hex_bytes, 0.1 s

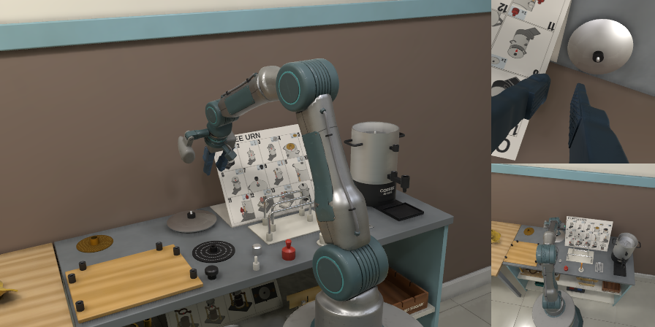R -138 532 1480, -24 85 46, -88 1 -48, 30. Base. Camera 1550, -1 33 94, 100 4 0

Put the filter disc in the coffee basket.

7FA91D8767DB805790AAC800800800
